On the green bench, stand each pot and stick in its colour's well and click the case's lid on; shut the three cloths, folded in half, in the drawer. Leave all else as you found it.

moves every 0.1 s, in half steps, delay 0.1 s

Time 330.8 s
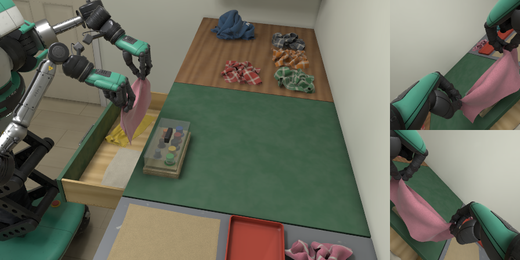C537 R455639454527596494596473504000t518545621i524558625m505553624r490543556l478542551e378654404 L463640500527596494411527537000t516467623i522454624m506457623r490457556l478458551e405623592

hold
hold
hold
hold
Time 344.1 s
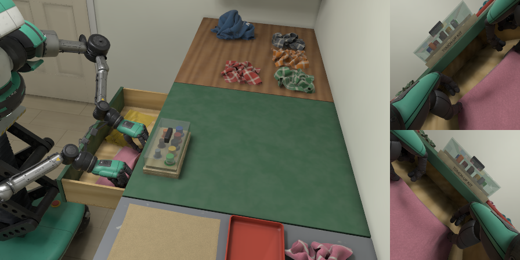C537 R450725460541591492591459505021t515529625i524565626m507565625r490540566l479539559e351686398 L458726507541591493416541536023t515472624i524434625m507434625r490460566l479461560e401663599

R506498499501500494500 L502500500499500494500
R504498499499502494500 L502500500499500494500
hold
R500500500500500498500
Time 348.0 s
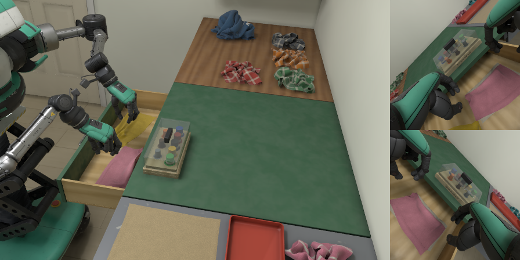C537 R435690464501600499600499508037t515521625i524573626m507573625r490540566l479539559e363670396 L443690510501600500407501538023t515472624i524434625m507434625r490460566l479461560e401641604

R508520517497472495500t500486500i500513500m500513500 L501496514
R508522519497470495500 L501496514497500497500
R510520518497472495500 L501496514
R509520521497472495500 L501498516500500498500
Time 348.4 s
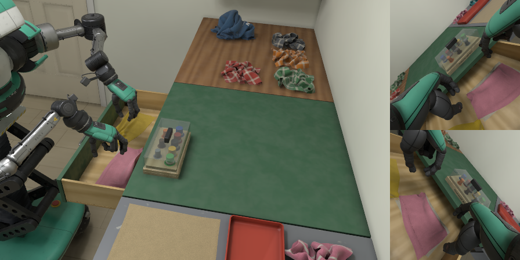C537 R437695468505600497595496529073t515502625i524591626m507591625r490540566l479539559e363672397 L443689513503600499407503538023t515472624i524434625m507434625r490460566l479461560e398641608

R508520519497470495500 L501498516500500498500
R508522519497470495500 L501498516499500496500
R508520519497472495500 L499496515
R508520519497472495500 L499496515500500498500
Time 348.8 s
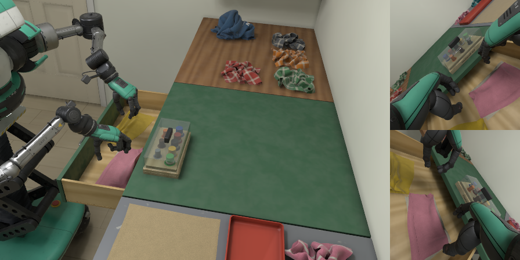C537 R439699472509599495588494547074t515502625i524591626m507591625r490540566l479539559e362673397 L444689516504600498408504538023t515472624i524434625m507434625r490460566l479461560e396641610

R508522519497470495500 L501496514500500498500
R508522519497470495500 L501498514500500498500
R508520519497472495500 L501498514500500498500
R510520518497472495500e507498505 L501496514499500496500
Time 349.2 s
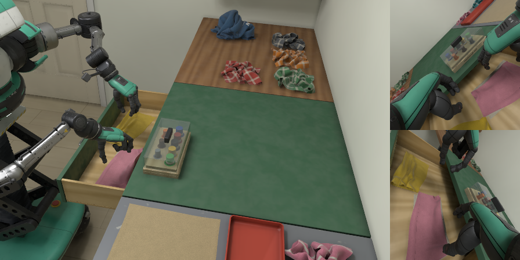C537 R441703476514599495576493565074t515502625i524591626m507591625r490540566l479539559e363674398 L444688519506600498408506538023t515472624i524434625m507434625r490460566l479461560e394642612

R510520518496470493500 L501496516
R510520516496470493500 L501496516498500498500
R508524517497472495500 L499498515498500498500
R510524516497476497500 L499496515499500496500
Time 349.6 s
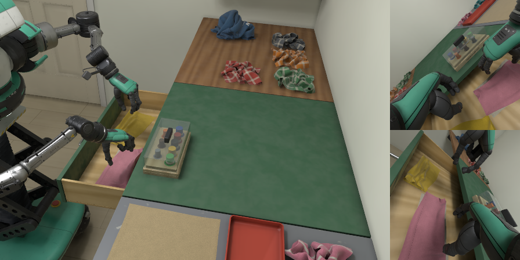C537 R444708480520598496558492581074t515502625i524591626m507591625r490540566l479539559e365675400 L445688523508600497408508538023t515472624i524434625m507434625r490460566l479461560e390642616

R509524514497482497500 L501496514
R511526512497484497500 L501496514500500498500
R510528510498486498500 L501498514
R510528508496486499500 L501496516500500498500
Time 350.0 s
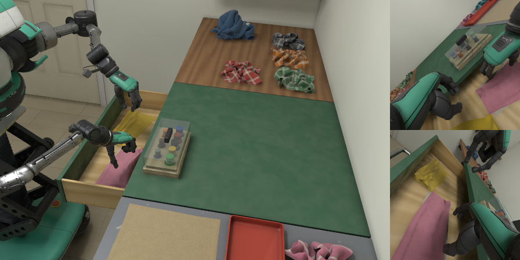C537 R446713483522597496547493588074t515502625i524591626m507591625r490540566l479539559e367676402 L445687525509599496408510538023t515472624i524434625m507434625r490460566l479461560e388642617

R508528508495488497500 L501496516499500496500
R508526507497490497500 L501496514
R505522505500492498500 L501498514498500498500
R503518503 L501498514498500498500
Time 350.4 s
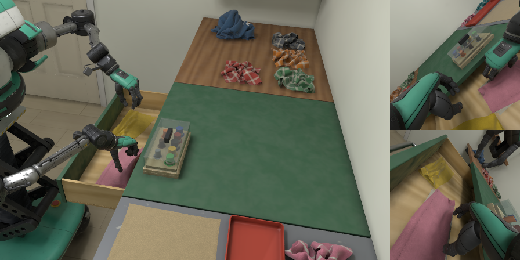C537 R448719484524597495539495592074t515502625i524591626m507591625r490540566l479539559e369677405 L445687528511599496408512538023t515472624i524434625m507434625r490460566l479461560e385642620

R502516500 L499498515499500496500
R502516500 L499496515
R500514500 L501496514500500498500
R500516500 L501496514500500498500
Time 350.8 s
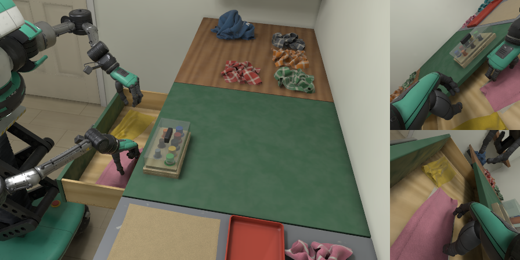C537 R448723485524597496537494593074t515502625i524591626m507591625r490540566l479539559e368679406 L445686531513599495408514538023t515472624i524434625m507434625r490460566l479461560e382642622

R500516500 L501498514500500498500
R500516500 L501498516498500498500
R498514502 L501496514497500497500
R498512502 L499496515
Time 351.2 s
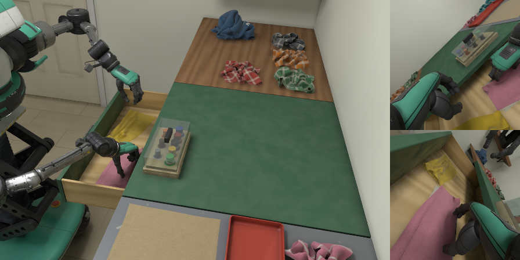C537 R448727485524597496538495592074t515502625i524591626m507591625r490540566l479539559e368680407 L446686535515599494409516538023t515472624i524434625m507434625r490460566l479461560e377642624

R500510500 L501498512
R500508498 L500498508
R500506500 L501498504
R500502500 L500498502500500498500
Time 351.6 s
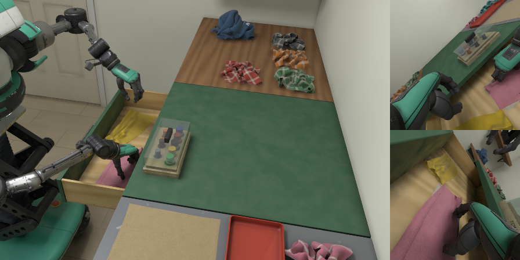C537 R448729485524597496538494593074t515502625i524591626m507591625r490540566l479539559e368681407 L446685537516599493409517537023t515472624i524434625m507434625r490460566l479461560e375642625

hold
hold
hold
R500502500
R500504500
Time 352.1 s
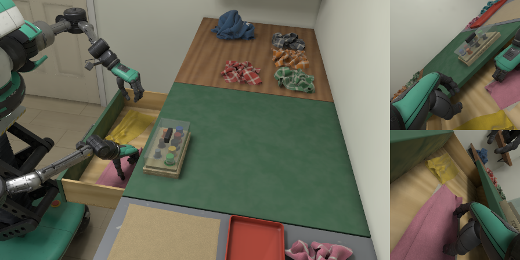C537 R448729485524597496538494593074t515502625i524591626m507591625r490540566l479539559e368681407 L446685537517598493409518537023t515472624i524434625m507434625r490460566l479461560e375643625

hold
hold
hold
R500498500
R500492500
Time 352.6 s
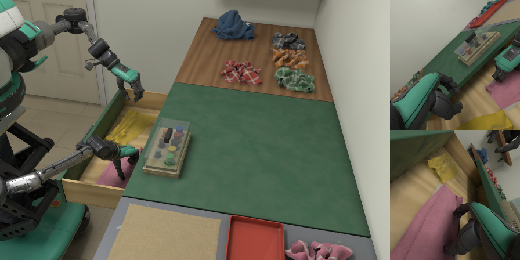C537 R448730485524597496538495593074t515502625i524591626m507591625r490540566l479539559e368681407 L446685537517598493409518537023t515472624i524434625m507434625r490460566l479461560e375643625

R498484498
R498476498
R497468497
R497464497
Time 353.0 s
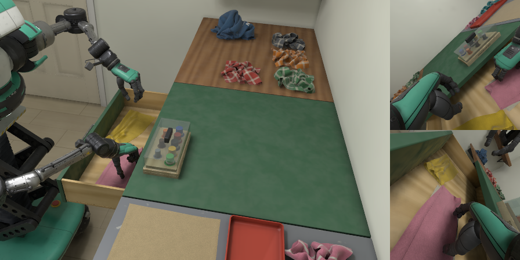C537 R448726485524597496538494593074t515502625i524591626m507591625r490540566l479539559e368680407 L446685537517598493409518537023t515472624i524434625m507434625r490460566l479461560e375643625

R495464495
R495466495e504482489
R494464493501510504500
R494466489504520507500
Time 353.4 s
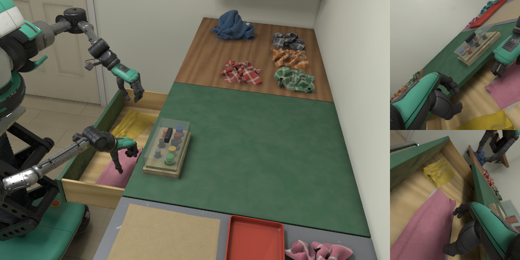C537 R447719484524597496538494592074t515502625i524591626m507591625r490540566l479539559e368677405 L446685537517598493409518537023t515472624i524434625m507434625r490460566l479461560e375643625

R493466487505526511500
R493466485505526511500
R491466486505526511500
R491466486505526511500
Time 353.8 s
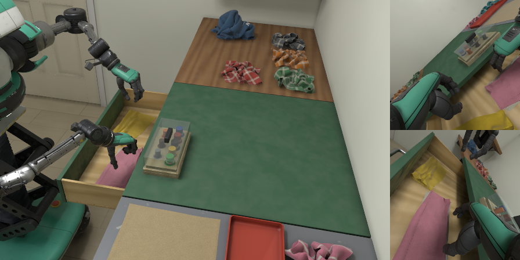C537 R445711480515599496557495582074t515502625i524591626m507591625r490540566l479539559e367675402 L446685537517598493409518537023t515472624i524434625m507434625r490460566l479461560e375643625

R490466484505526511500
R490468484504526509500
R490468484506526509500
R492468481506526511500
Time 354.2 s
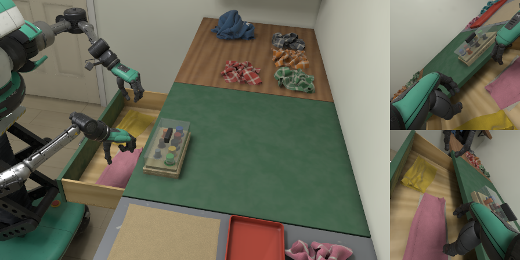C537 R443704477507600498572496570074t515502625i524591626m507591625r490540566l479539559e366673400 L446685537517598493409518537023t515472624i524434625m507434625r490460566l479461560e375643625

R491470479505528511500
R491470479504528509500
R489470480503526503500
R489470478502528500500
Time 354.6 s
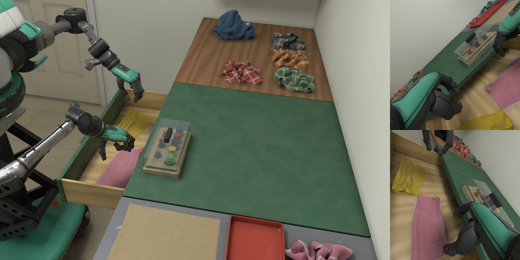C537 R441699474501600500583499556074t515502625i524591626m507591625r490540566l479539559e366671398 L446685537517598493409518537023t515472624i524434625m507434625r490460566l479461560e375643625

R487472476502528498500
R486474474501528496500
R488474472501528496500
R488474474501528496500
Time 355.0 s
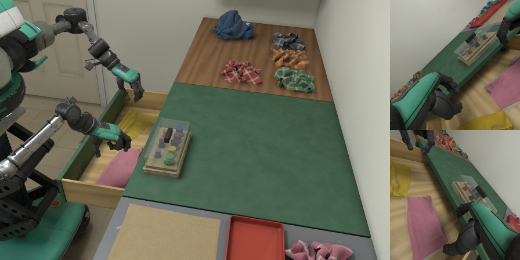C537 R439693468504600501592496538074t515502625i524591626m507591625r490540566l479539559e362669395 L446685537517598493409518537023t515472624i524434625m507434625r490460566l479461560e375643625

R488472474501528496500
R490474474501528496500
R490476475501526496500e492484490
R491480479500522498500
